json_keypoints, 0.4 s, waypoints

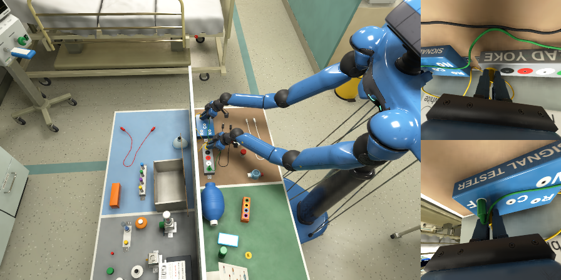R 732 -256 54, 58 6 -81, -9 100 1, 13. L 654 -50 57, 64 -6 -77, 9 100 0, 13. Base. Camera 563 759 1338, 6 -55 -83, -98 -17 4
{"right": {"points": [661.8, -262.9, 150.8, 733.3, -271.9, 53.4, 730.5, -239.3, 53.8]}, "left": {"points": [577.1, -43.1, 149.5, 655.0, -34.1, 57.2, 652.1, -66.7, 57.4]}, "base": [0.0, 0.0, 0.000]}

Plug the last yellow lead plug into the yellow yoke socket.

{"right": {"points": [662.0, -263.3, 152.2, 733.1, -265.7, 55.0, 731.3, -245.7, 55.3]}, "left": {"points": [576.8, -43.0, 149.5, 654.7, -40.0, 57.7, 652.9, -59.9, 57.7]}, "base": [0.1, 0.0, 0.000]}
